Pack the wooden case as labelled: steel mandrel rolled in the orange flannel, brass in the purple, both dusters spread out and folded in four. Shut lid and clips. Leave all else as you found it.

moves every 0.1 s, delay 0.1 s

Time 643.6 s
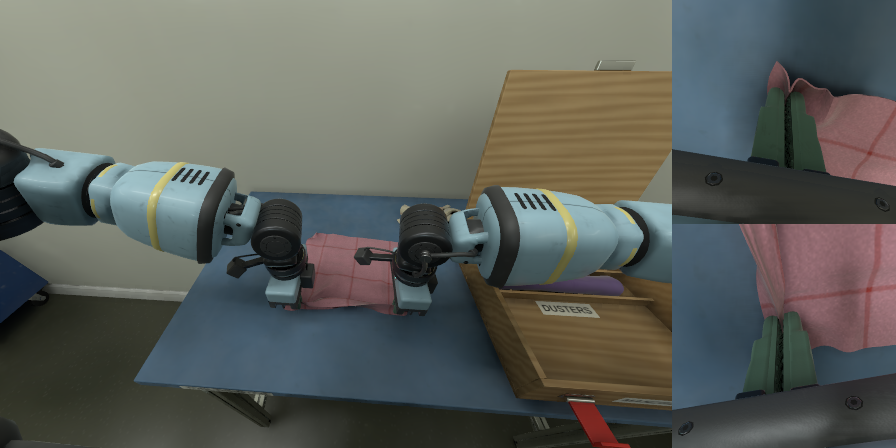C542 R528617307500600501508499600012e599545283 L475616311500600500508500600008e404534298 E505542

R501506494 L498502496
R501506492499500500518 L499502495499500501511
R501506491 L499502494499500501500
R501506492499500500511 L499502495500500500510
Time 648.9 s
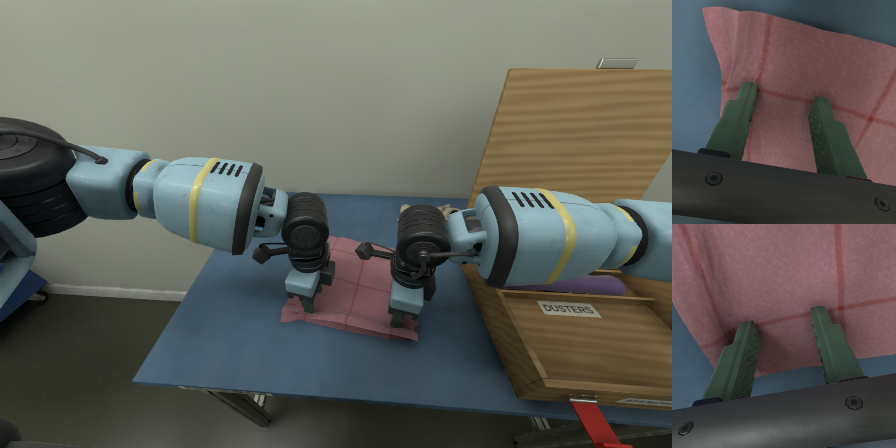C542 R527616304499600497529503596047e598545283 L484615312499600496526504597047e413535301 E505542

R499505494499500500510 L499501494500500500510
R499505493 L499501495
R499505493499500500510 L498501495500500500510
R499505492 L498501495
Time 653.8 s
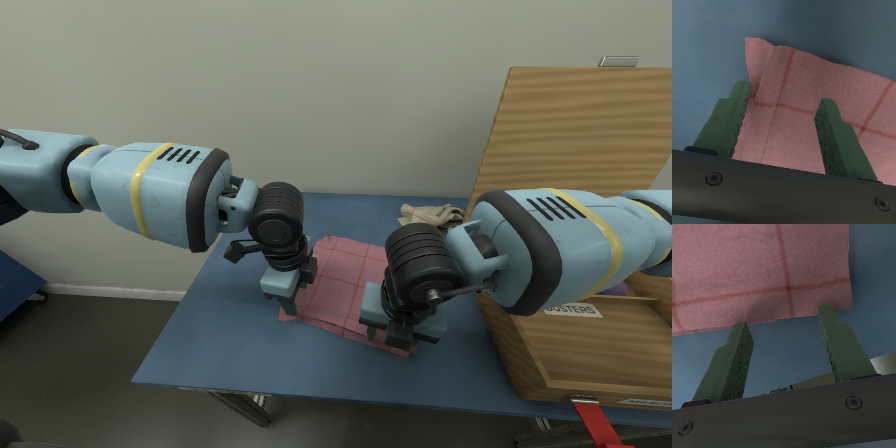C542 R519609288498600501596502471050e595539284 L476608309500600500522500598050e404530297 E505542

R500501499500513500500e499498500
R500502500500511500500 L500502500
R500507500 L500507501
R500512500500502500500 L500513500
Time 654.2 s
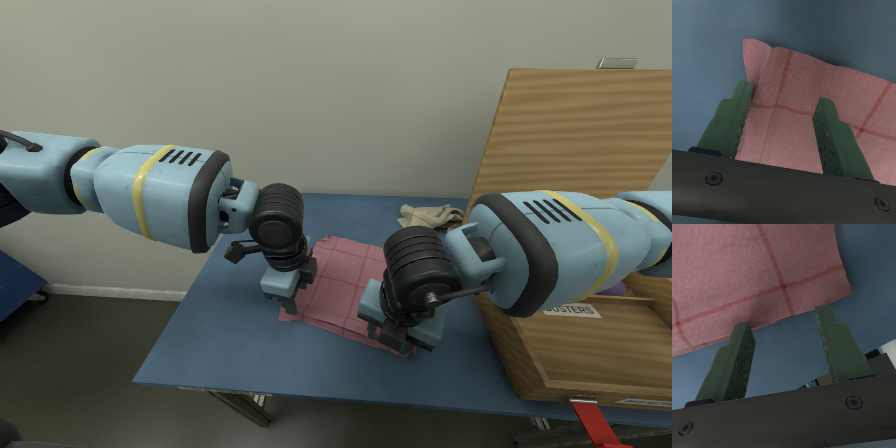C542 R519611288498600501589502454047e594539284 L476609309500600500522500597047e404530297 E505542

R500512500 L500512500
R500509500500500500497 L500508500500500500497
L500504500
hold
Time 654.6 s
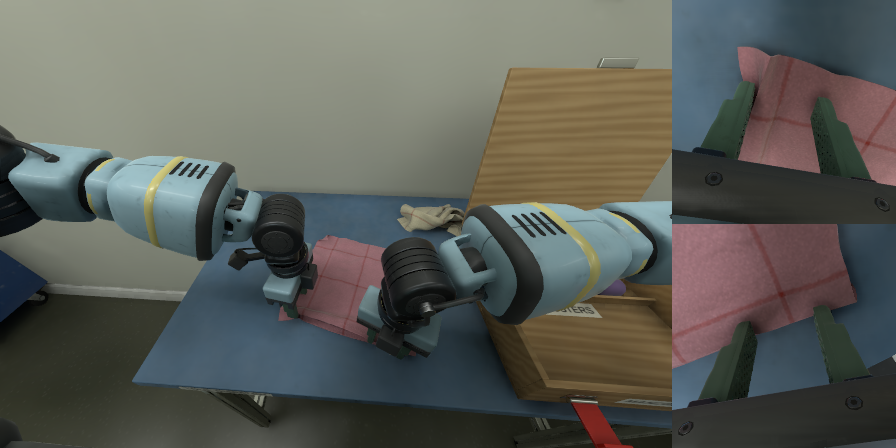C542 R519615288498600501588502453044e594542285 L476614309500600500522500597044e404533298 E505542

hold
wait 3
R500496500
R500491500
R500486500
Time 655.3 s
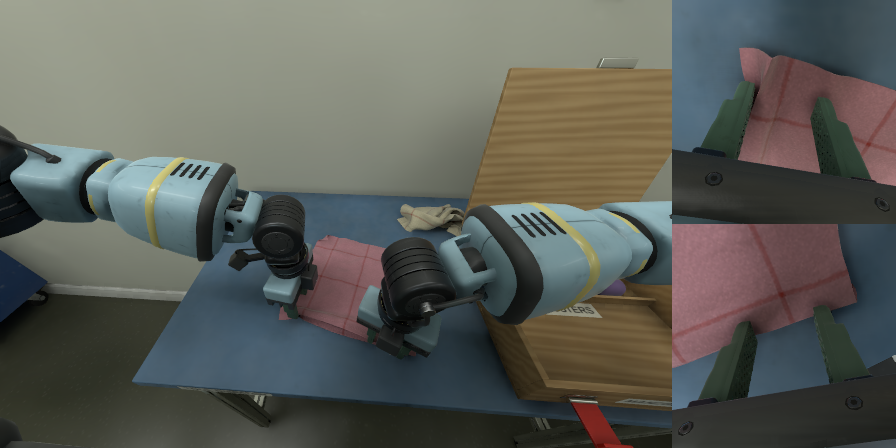C542 R519614288498600501588502453044e594541284 L476614309500600500522500597044e405533298 E505542

R500486500500499500500
R500491501500493500500
R500496500500486499500e500496500
R500499501500482499500e497497501
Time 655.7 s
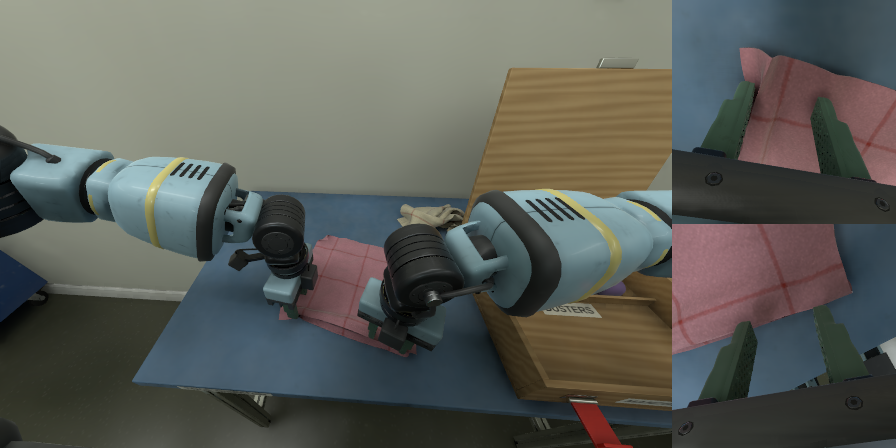C542 R519609288498600501590502457044e595539284 L476614309500600500522500597044e405533298 E505542

R499500502500481500500 Le501498500
R499501502499481500500
R499499503500482500500
R499502502500482500500 L500503499
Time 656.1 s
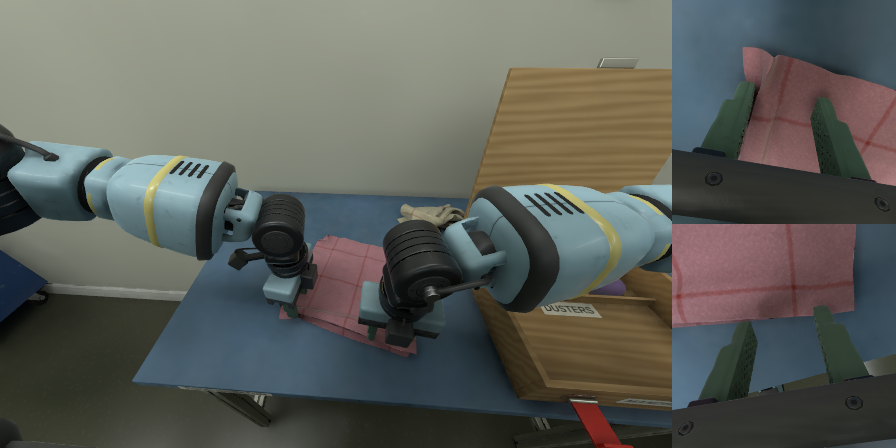C542 R519609289498600501599502484044e594538284 L476613310500600500522500597044e405533298 E505542

R498500504500481500500
R498500504500481499500
R498500503500482499500
R498500503500482500500
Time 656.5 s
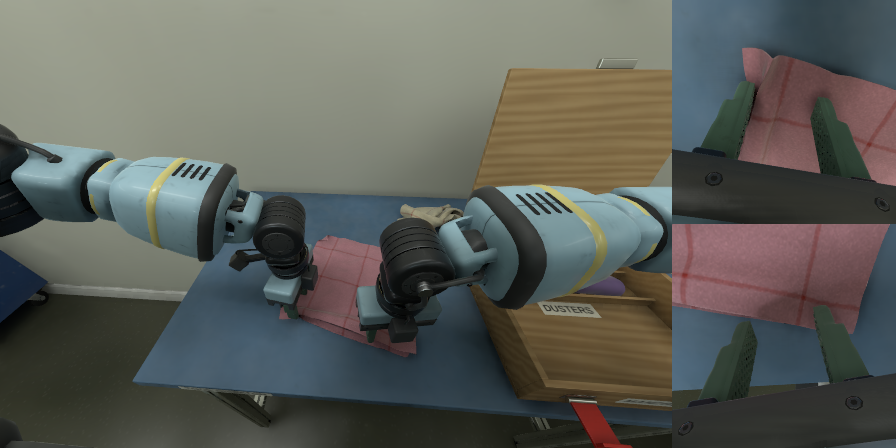C542 R518609291499600500599501515044e593539285 L476614309500600500522500597044e405533298 E505542

R499500504500482500500
R499500505500482500500
R498500504500481500500
R498500504500481500500
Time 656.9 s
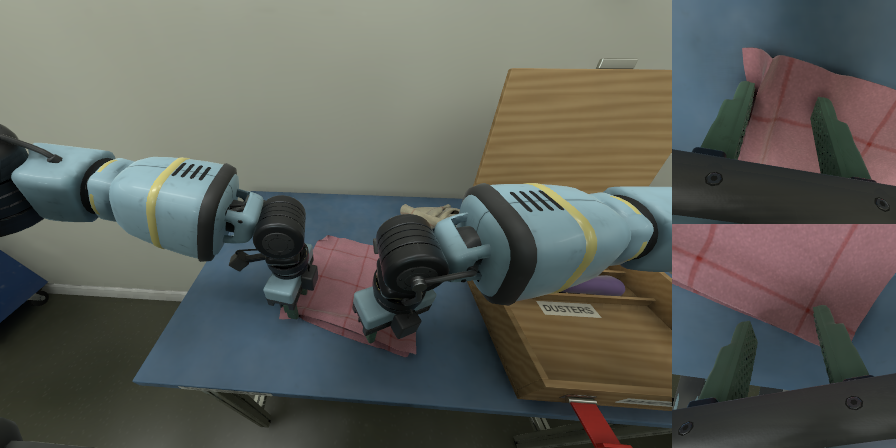C542 R517609293499600500591501542044e592540285 L476614309500600500522500597044e405533298 E505542

R498500504500482500500
R498500504500482500500
R499500504500482500500e496498501
R499500504500482499500
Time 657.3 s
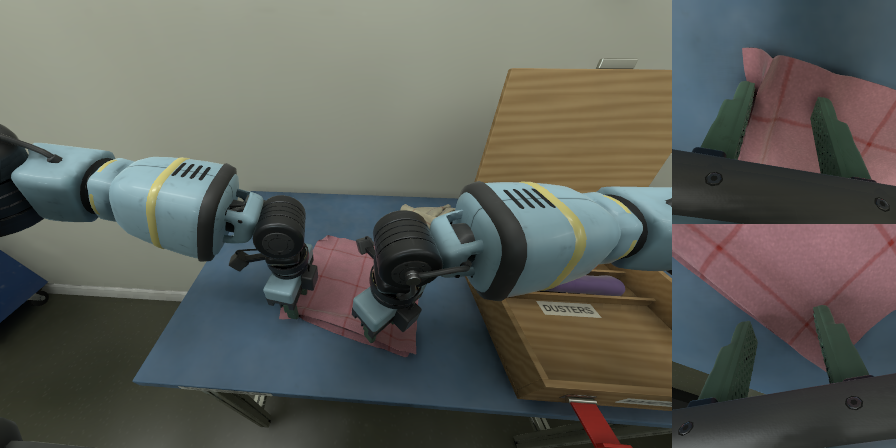C542 R516609294499600500578500563044e591541286 L476614309500600500522500597044e405533298 E505542

R499499503500481499500
R499499503500481500500
R499500503500482500500
R499501502500482500500
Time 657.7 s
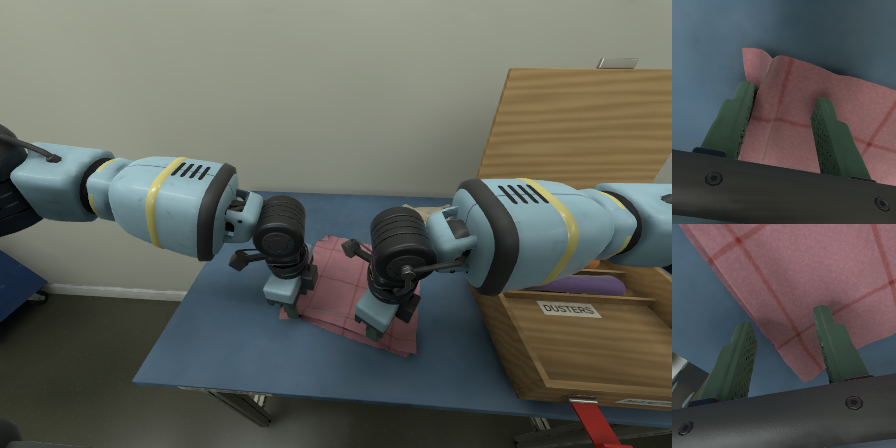C542 R516609296500600500555500584044e590540286 L476614309500600500522500597044e405533298 E505542

R499501501500482500500
R499501501500485500500
R500503500500490500500
R500509500500495500500
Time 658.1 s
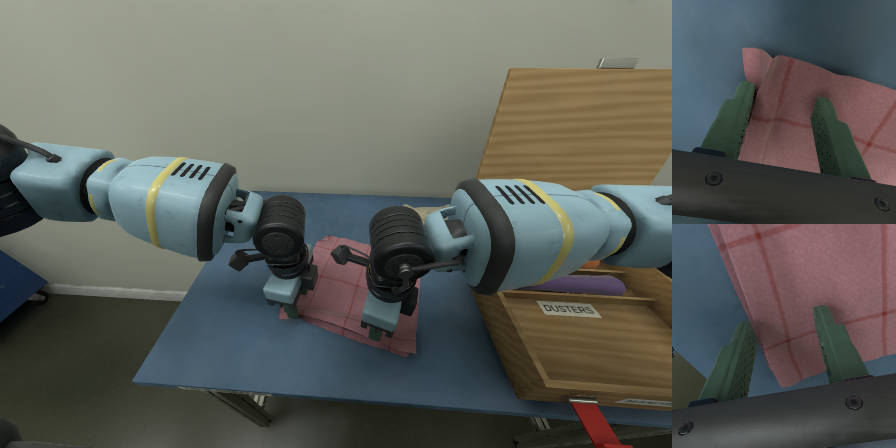C542 R516609296500600500535500594044e590541286 L476614309500600500522500597044e405533298 E505542

R500513500
R500512500
R501509500
hold
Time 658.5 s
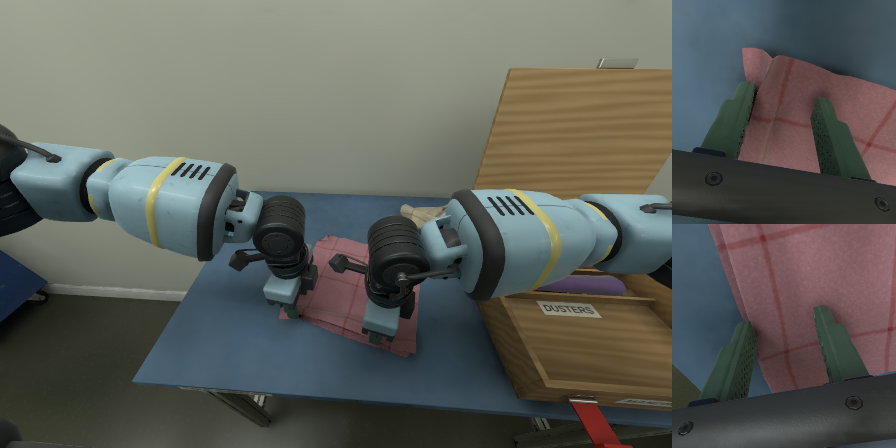C542 R516614296500600500530500595044e590544287 L476614309500600500522500597044e405533298 E505542

R500501500
hold
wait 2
R500503501e497499501 L500503501501499500500
R500506502e497499501 L500506501
